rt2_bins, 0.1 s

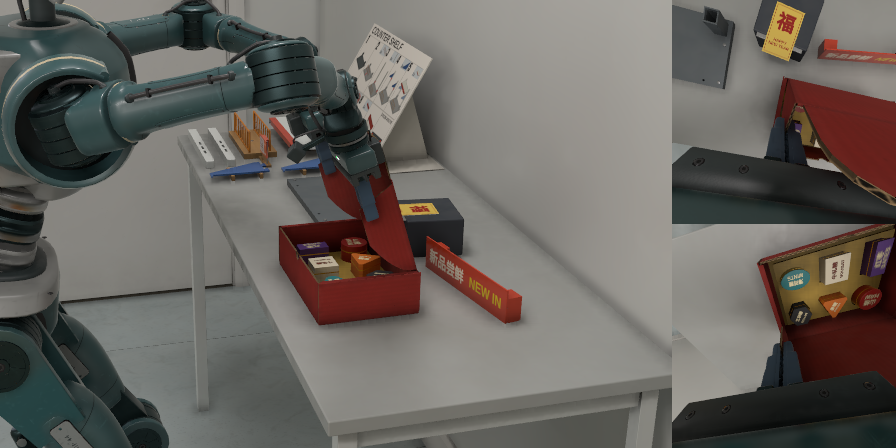R 511 -123 967, 29 1 -96, 0 100 1, 2. L 508 121 967, 28 1 -96, 0 -100 -1, 2. Base. Camera -7 -1733 1594, 26 90 -36, 96 -27 1

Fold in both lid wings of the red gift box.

0 122 128 122 128 112 127 255 121 128 122 128 111 130 255 128 128 128
